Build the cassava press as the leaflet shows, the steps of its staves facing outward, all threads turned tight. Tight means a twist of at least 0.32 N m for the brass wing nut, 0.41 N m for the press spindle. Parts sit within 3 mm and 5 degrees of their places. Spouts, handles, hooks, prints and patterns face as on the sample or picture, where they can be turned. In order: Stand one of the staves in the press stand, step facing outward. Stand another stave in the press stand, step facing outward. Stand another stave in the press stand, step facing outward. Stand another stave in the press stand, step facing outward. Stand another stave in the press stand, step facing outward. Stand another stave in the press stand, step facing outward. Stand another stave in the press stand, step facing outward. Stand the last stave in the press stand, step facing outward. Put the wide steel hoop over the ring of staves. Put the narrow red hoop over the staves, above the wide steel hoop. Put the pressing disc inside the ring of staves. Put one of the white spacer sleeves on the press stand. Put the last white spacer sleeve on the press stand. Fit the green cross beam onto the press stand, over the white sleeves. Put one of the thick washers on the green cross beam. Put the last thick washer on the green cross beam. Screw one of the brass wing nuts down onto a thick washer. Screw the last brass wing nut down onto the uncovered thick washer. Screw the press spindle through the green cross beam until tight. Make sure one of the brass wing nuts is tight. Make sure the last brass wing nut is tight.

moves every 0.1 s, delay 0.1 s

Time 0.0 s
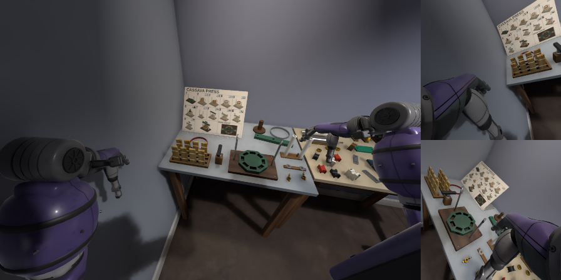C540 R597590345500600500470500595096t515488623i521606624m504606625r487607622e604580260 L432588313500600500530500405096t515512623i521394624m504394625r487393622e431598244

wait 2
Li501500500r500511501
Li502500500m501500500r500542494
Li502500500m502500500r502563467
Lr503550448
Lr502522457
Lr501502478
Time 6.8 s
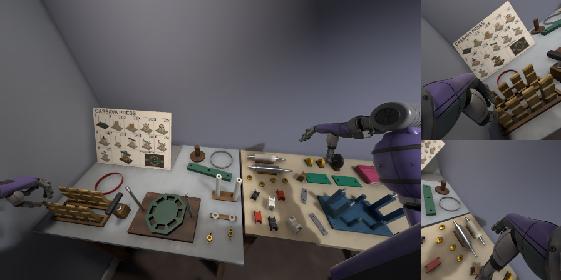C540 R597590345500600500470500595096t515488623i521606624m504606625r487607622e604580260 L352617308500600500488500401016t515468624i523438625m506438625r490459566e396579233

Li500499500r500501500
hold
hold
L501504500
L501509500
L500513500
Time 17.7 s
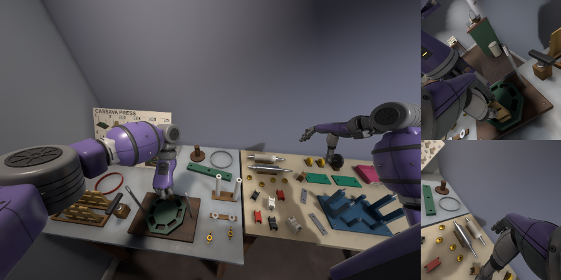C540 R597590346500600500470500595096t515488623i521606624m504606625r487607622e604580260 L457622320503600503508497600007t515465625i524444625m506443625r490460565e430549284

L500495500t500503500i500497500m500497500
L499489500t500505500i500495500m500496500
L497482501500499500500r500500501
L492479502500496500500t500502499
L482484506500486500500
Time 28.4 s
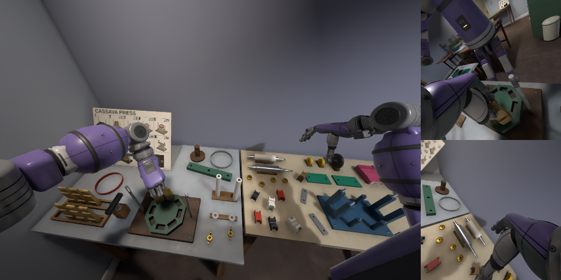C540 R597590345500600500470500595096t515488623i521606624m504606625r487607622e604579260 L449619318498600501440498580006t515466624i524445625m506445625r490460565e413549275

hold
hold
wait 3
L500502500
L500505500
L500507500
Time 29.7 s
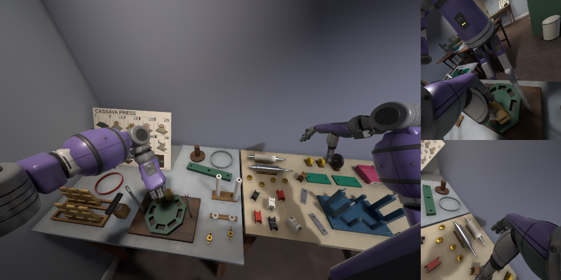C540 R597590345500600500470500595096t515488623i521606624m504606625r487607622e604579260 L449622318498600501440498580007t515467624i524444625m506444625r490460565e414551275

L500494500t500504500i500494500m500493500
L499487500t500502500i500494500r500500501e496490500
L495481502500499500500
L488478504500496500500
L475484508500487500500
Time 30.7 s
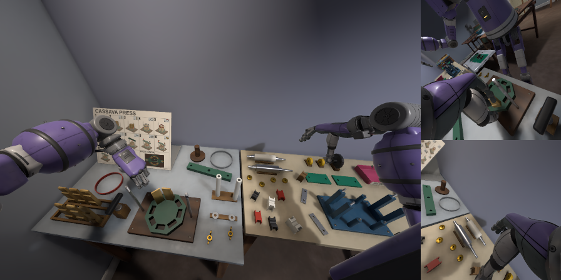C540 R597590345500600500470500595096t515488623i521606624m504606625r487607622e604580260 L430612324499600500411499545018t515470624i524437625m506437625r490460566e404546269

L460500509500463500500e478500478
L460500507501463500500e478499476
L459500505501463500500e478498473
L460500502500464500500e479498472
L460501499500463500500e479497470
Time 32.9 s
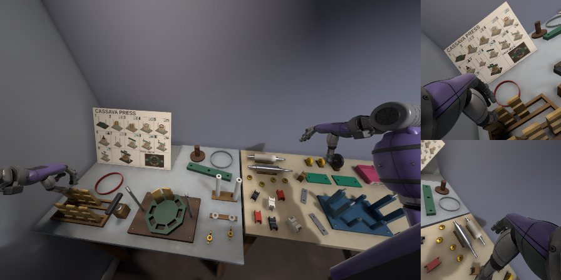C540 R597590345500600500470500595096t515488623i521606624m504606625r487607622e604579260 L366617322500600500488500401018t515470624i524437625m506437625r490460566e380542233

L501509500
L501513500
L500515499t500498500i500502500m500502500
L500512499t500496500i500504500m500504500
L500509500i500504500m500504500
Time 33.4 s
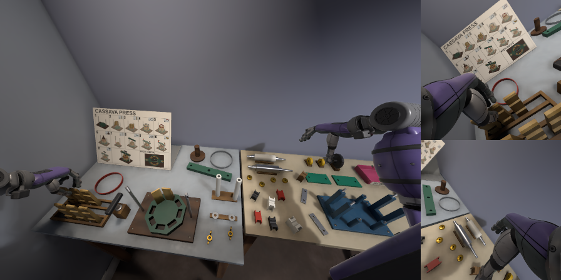C540 R597590345500600500470500595096t515488623i521606624m504606625r487607622e604579260 L366623322500600500488500401014t515468624i524439625m506439625r490460566e381545234

L500505501t500497500i500504500m500505500
L500502500t500497500i500504500m500505500
Lt500497500i500504500m500505500
Lt500497500i500505500m500505500
Lt500501500i500501500m500501500
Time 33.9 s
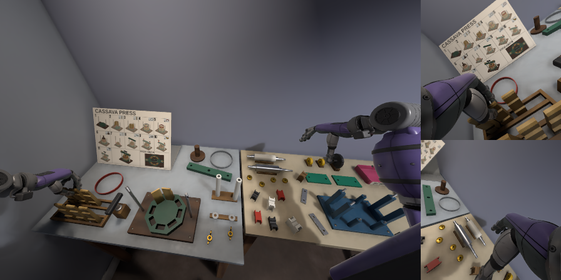C540 R597590345500600500470500595096t515488623i521606624m504606625r487607622e604579260 L366624322500600500488500401006t515465624i524444625m506445626r490460566e381546235

Lt500499500
L500499500500499500500r500500499
L500493500
L500485500
L500470500500501500500
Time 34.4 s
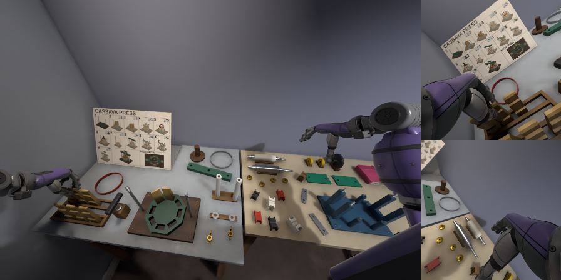C540 R597590345500600500470500595096t515488623i521606624m504606625r487607622e604579260 L366621322500600500489500401006t515466625i524444626m506445626r490460565e381544233

L500457500500503500500
L502448500500506500500e495477490
L506449498500509500500e496479492
L518455496500510500500
L533467492500511500500
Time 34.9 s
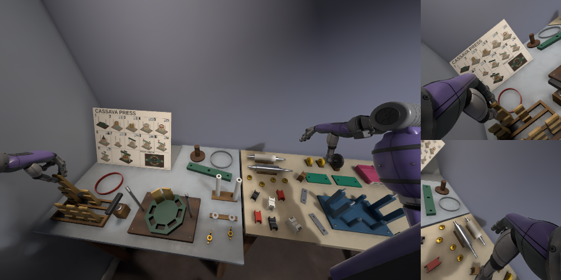C540 R597590345500600500470500595096t515488623i521606624m504606625r487607622e604580260 L368599321499600500479500402006t515466625i524444626m506445626r490460565e378535229

L548478487499513500500
L558485485499514499500
L562492484500514499500
L563496484500514500500e499496493
L563499483500514500500e500495499
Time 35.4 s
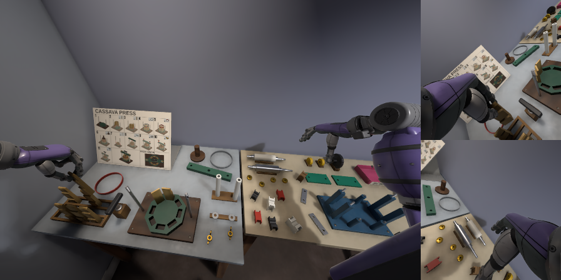C540 R597590345500600500470500595096t515488623i521606624m504606625r487607622e604580260 L399589313499600500454500411006t515466625i524444626m506445626r490460565e377531221

L563500483499514499500
L563501483499514499500
L563502484500514499500
L561507485500514499500
L557513485499514499500e505502524
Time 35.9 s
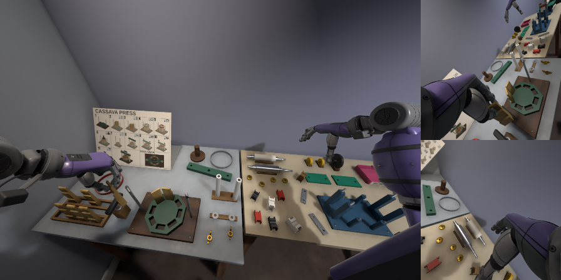C540 R597590346500600500470500595096t515488623i521606624m504606625r487607622e604580260 L433591305499600500433500426006t515466625i524444626m506445626r490460565e378531226

L543520489499512499500e505504522
L527528493500509499500e505508518
L513538496500506499500
L503542499500504500500
L500534500500503500500
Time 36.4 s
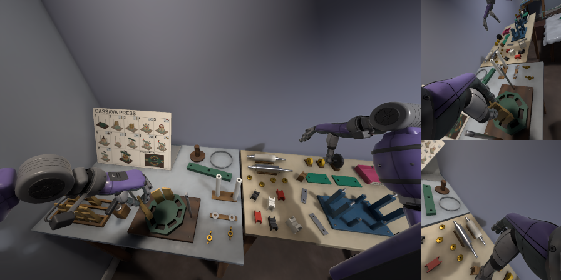C540 R597590345500600500470500595096t515488623i521606624m504606625r487607622e604579260 L446607301500600499422499438006t515466625i524444626m506445626r490460565e380536235

L500521500
L500510500
hold
hold
hold
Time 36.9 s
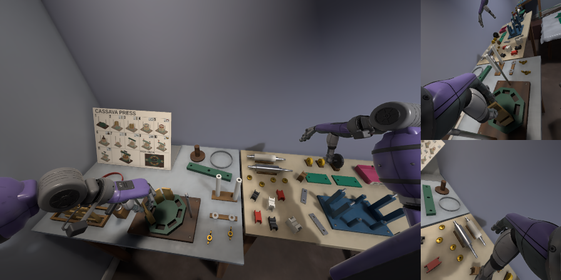C540 R597590345500600500470500595096t515488623i521606624m504606625r487607622e604579260 L446613301500600499421500439006t515466625i524444626m506445626r490460565e381539236

hold
hold
hold
L500500500500501501500
L501501501499502502500
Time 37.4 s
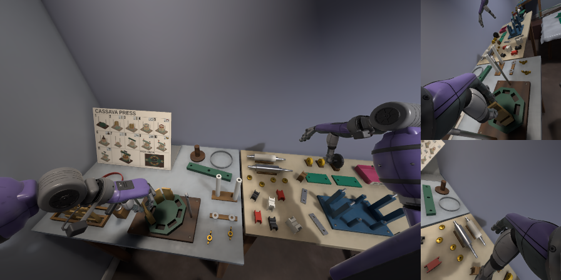C540 R597590345500600500470500595096t515488623i521606624m504606625r487607622e604580260 L446613301499600499421499439006t515466625i524444626m506445626r490460565e381539236

L501502501499502502500
L501503500499502501500
L501504500
L500506500
L500506500
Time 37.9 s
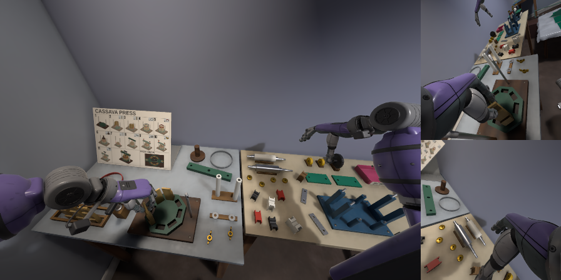C540 R597590345500600500470500595096t515488623i521606624m504606625r487607622e604580260 L447614301498600498419497441006t515466625i524444626m506445626r490460565e381539238

L500506500
hold
hold
hold
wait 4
L500503500
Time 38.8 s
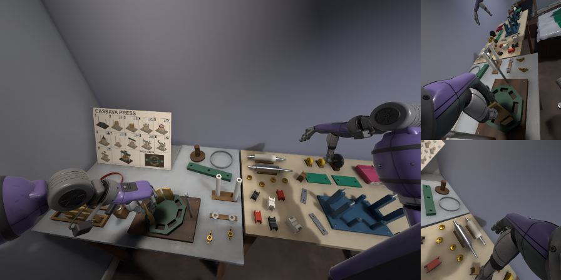C540 R597590345500600500470500595096t515488623i521606624m504606625r487607622e604580260 L447616301498600498419497441006t515466625i524444626m506445626r490460565e382540238

L500506500
L500507499
L500506499
L500505500t500499500
Lt500501500i500499500m500499500
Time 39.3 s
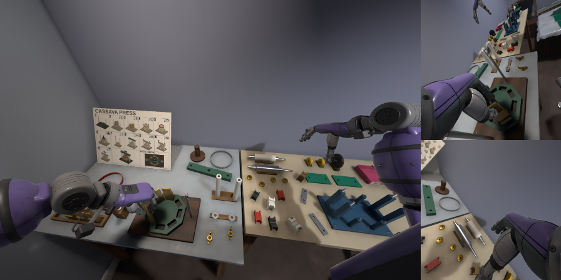C540 R597590345500600500470500595096t515488623i521606624m504606625r487607622e604580260 L447619301498600498419497441006t515466625i524444626m506445626r490460565e382541238

L500501500t500502500i500498500m500498500
L500499500t500502500i500497500m500497500
L500494500t500504500i500495500m500495500
L499486500i500495500m500494500r500500501
L495481498500499500500t500502500i500496500
L488479496501498500500e494487486
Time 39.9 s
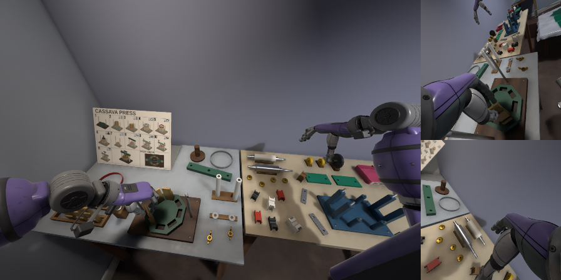C540 R597590345500600500470500595096t515488623i521606624m504606625r487607622e604579260 L446617301498600498419497441015t515470625i524439625m506439626r490460565e382541238

L473484491502494501500
L458492486504490503500t500499500
L447499482506485505500
L442501483507481506500
L440502491506479507500
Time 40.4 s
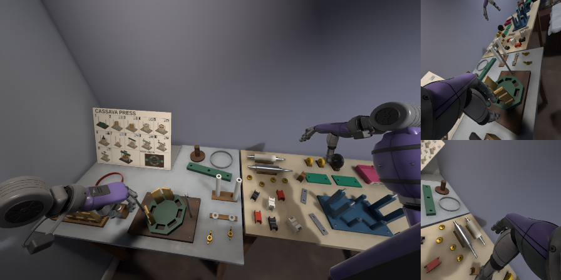C540 R597590345500600500470500595096t515488623i521606624m504606625r487607622e604580260 L429610296493600504429498430017t515469625i524437625m506437626r490460566e377536220

L440502502506479508500
L441502516506479509500
L447502528505479509500
L452502541504479510500e500503530
L458503547504480510500e501503539
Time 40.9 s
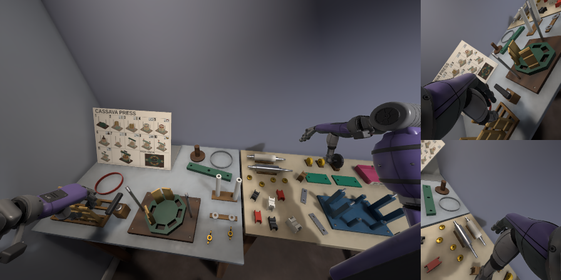C540 R597590345500600500470500595096t515488623i521606624m504606625r487607622e604580261 L394611302475596508466499406017t515469625i524437625m506437626r490460566e376536212

L465505544503484508500
L471509538502488506500
L482512525501493504500
L491512514501497502500
L497508505
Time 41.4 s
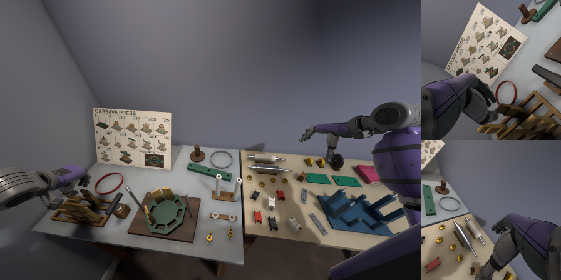C540 R597590345500600500470500595096t515488623i521606624m504606625r487607622e604579260 L379615319463593504487500401017t515469625i524437625m506437626r490460566e378539226

hold
hold
hold
hold
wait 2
L501504500
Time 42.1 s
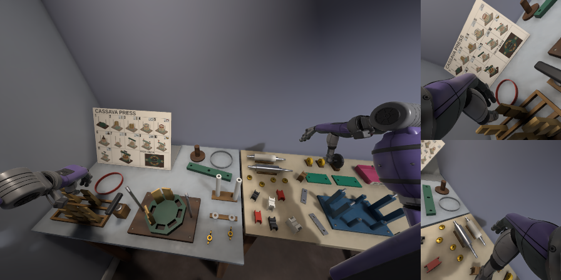C540 R597590345500600500470500595096t515488623i521606624m504606625r487607622e604580260 L378617320463593505488500401017t515469625i524437625m506437626r490460566e379540227

L501509501
L500513501
L500515500t500496500i500503500m500504500
L500513500t500494500i500505500m500506500
L500509500t500494500i500505500m500506500
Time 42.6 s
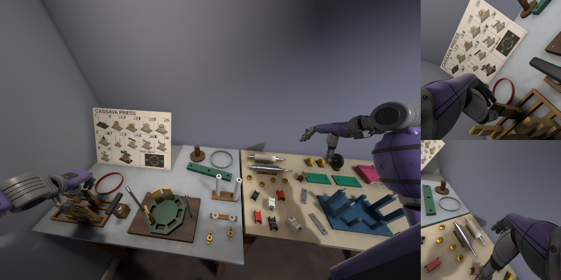C540 R597590345500600500470500595096t515488623i521606624m504606625r487607622e604579260 L378623320463593505488500401011t515466625i524439626m506440626r490460566e379543229

L500505500t500494500i500506500m500506500
Lt500494500i500506500m500506500
Lt500498499i500501499m500502499
Lt501497498
Li499500499r500500499
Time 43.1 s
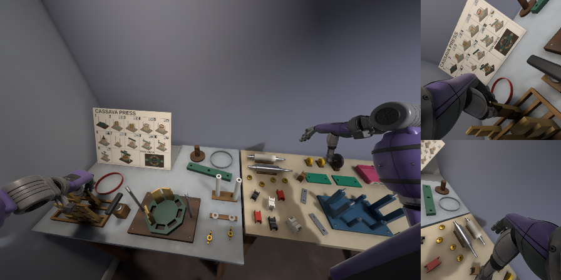C540 R597590345500600500470500595096t515488623i521606624m504606625r487607622e604580260 L378624320463593505488500401005t515464625i524443625m506444626r490460566e379544229

hold
L500498500
L500493500
L500485500500501500500
L500471500
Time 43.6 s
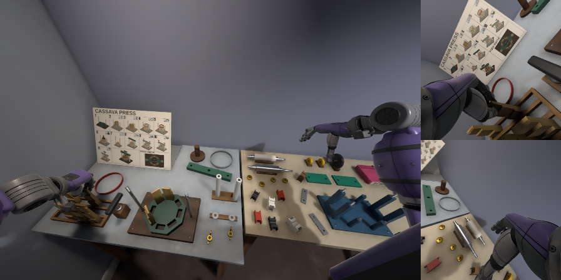C540 R597590345500600500470500595096t515488623i521606624m504606625r487607622e604579260 L378623320463593505488500401005t515463624i524442625m506444626r490460565e379543229

L500459500500503500500
L502448500500508500500e495476487
L503441499499513500500e496474485
L505436500500518500500
L508436501500521500500
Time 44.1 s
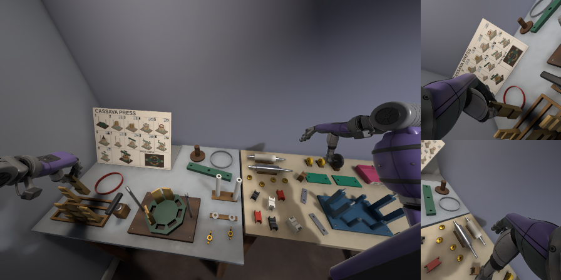C540 R597590346500600500470500595096t515488623i521606624m504606625r487607622e604580261 L379597321464593510473500404005t515463624i524442625m506444626r490460565e377534223

L514439501499522500500
L520442502499522500500
L528452504500521500500
L536466505500519499500
L547480505500519499500e503490516
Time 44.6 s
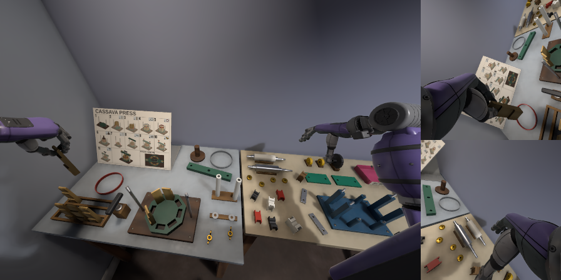C540 R597590346500600500470500595096t515488623i521606624m504606625r487607622e604580261 L390568322470592524438500421005t515463624i524442625m506444626r490460565e377526220

L554494503499520500500e503493516
L558499497500521500500e503496515
L560500490500522500500
L558501482500522500500
L553505477500521499500
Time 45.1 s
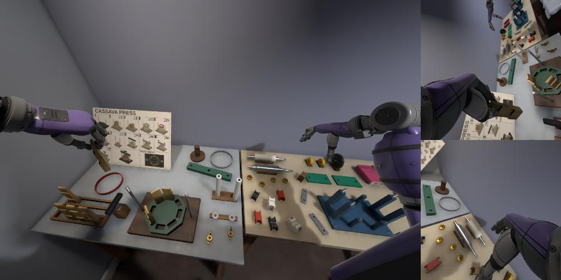C540 R597590345500600500470500595096t515488623i521606624m504606625r487607622e604579260 L423564319482592534411499454005t515463624i524442625m506444626r490460565e378523228

L544518478499520499500
L534532481499519499500
L524546487500520500500e501515508
L518557490500521500500e503519512
L511561493500520500500e504524513
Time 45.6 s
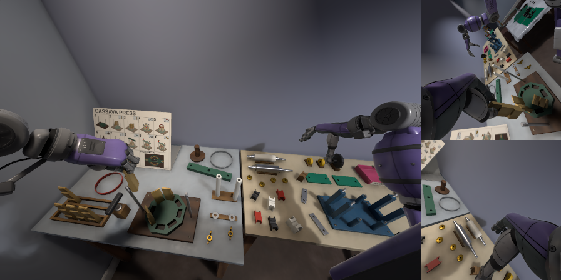C540 R597590345500600500470500595096t515488623i521606624m504606625r487607622e604579260 L441584311496593538400499490005t515463624i524442625m506444626r490460565e379530232

L506561495500518499500e505526513
L503556498500513499500
L501547499500508500500
L500533499
L500520499
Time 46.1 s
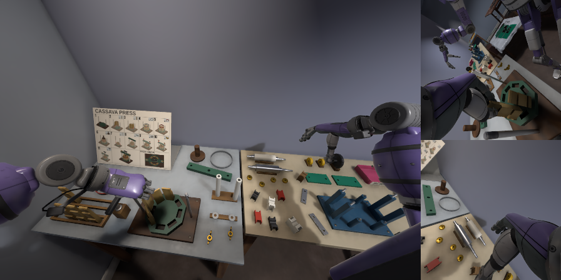C540 R597590345500600500470500595096t515488623i521606624m504606625r487607622e604579260 L444611309504593537401500511005t515463624i524442625m506444626r490460565e382542238

L500509500
hold
hold
hold
hold
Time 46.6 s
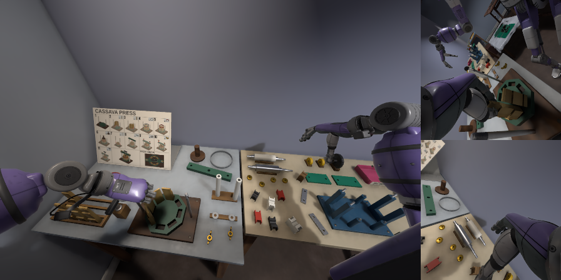C540 R597590345500600500470500595096t515488623i521606624m504606625r487607622e604580260 L444613309504593537401500511005t515463624i524442625m506444626r490460565e382543238

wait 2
L500500500500502500500
L500500500500504500500
L500501500500506500500
L500502500500506500500
L500501501500504500500
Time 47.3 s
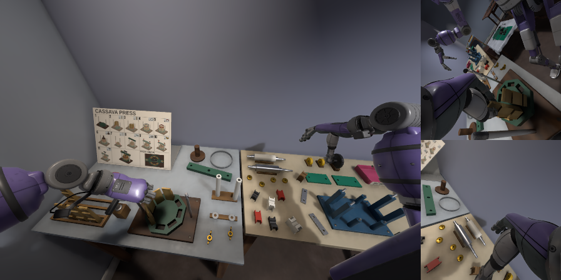C540 R597590345500600500470500595096t515488623i521606624m504606625r487607622e604580260 L444613309506593537401500516005t515463624i524442625m506444626r490460565e382544239

L500502500
L499504500500501500500
L499506500
L500506500
L500506500
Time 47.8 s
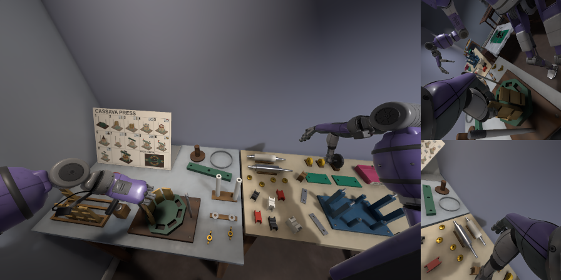C540 R597590345500600500470500595096t515488623i521606624m504606625r487607622e604580260 L444615309508593537402500520005t515463624i524442625m506444626r490460565e383546240

L500505500
hold
hold
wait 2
L499498500
L499496500
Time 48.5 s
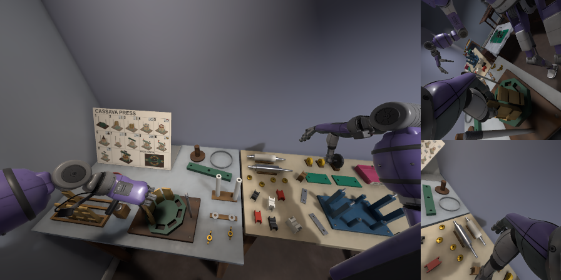C540 R597590345500600500470500595096t515488623i521606624m504606625r487607622e604580260 L444616309508593537402500520005t515463624i524442625m506444626r490460565e383546240

L500496500
hold
hold
hold
hold
hold
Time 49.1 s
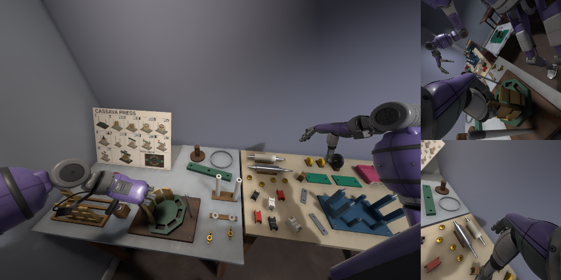C540 R597590345500600500470500595096t515488623i521606624m504606625r487607622e604580260 L444615309508593537402500520005t515463624i524442625m506444626r490460565e383545240

L501501500e500497502
L501504500
L501506500
L500507499
L500506500
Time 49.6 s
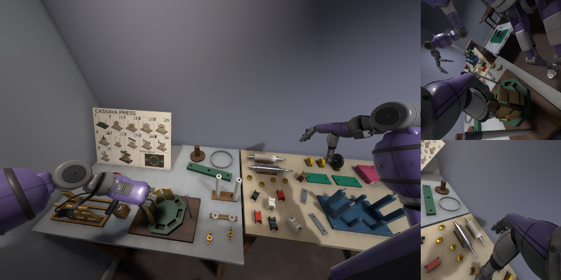C540 R597590345500600500470500595096t515488623i521606624m504606625r487607622e604579260 L444617309508593537402500520005t515463624i524442625m506444626r490460565e383546240

hold
hold
hold
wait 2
L500503500
L500506500
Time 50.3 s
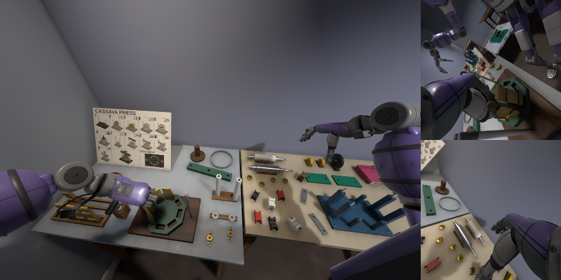C540 R597590345500600500470500595096t515488623i521606624m504606625r487607622e604579260 L444618309508593537402500520005t515463624i524442625m506444626r490460565e384546240

L500507500
L500506500t499498500
L500504500t500499500i500501500m500501500
L500502500t500501500i500499500m500499500
Li500498500m500498500
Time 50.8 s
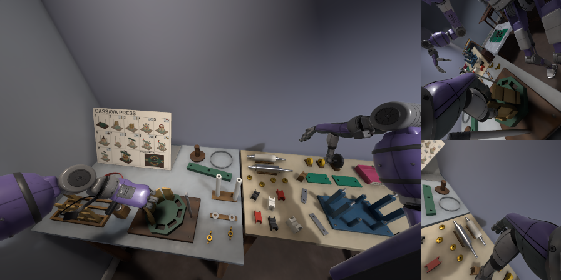C540 R597590345500600500470500595096t515488623i521606624m504606625r487607622e604579260 L444621309508593537402500520006t515464625i524442626m506444626r490460565e384548241

Lt500502500i500497500m500498500
L500493500t500503500i500497500m500497500
L500486499t500505500i500496500m500494500
L496480495500501500500r500500501
L490479490498504501500m500497500
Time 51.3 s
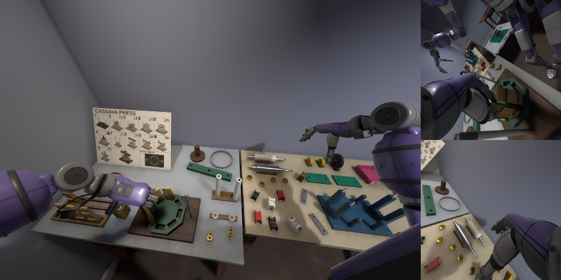C540 R597590345500600500470500595096t515488623i521606624m504606625r487607622e604579260 L443616308508593537402500521016t515469625i524437625m506437626r490460565e383545239

L479484481493514502500e496488495
L470492473488524504500e500490503
L466497471486530507500e503492511
L465499471485533509500
L461501476485535512500
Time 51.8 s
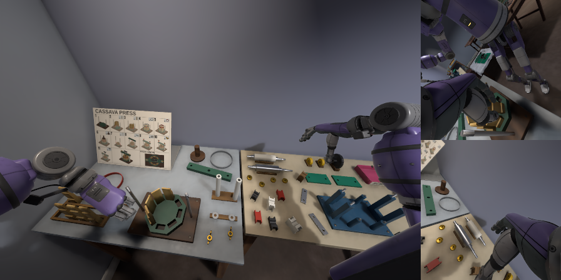C540 R597590345500600500470500595096t515488623i521606624m504606625r487607622e604579260 L430612296510598517416499555018t515469625i524437625m506437626r490460566e382541239

L457500484486535514500
L455501497488535516500e517493533
L455501509490536517500e520493536
L458501519493535518500e522495535
L460503524495535519500e523497532
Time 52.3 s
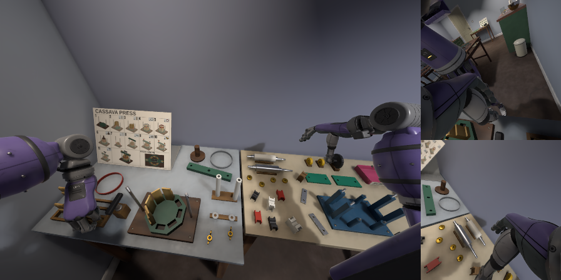C540 R597590345500600500470500595096t515488623i521606624m504606625r487607622e604579260 L407612292488599496466500594018t515469625i524437625m506437626r490460566e389538253

L462504527497532518500e521497526
L466509524499527515500
L476512517500517510500
L487512511501508505500
L495508505
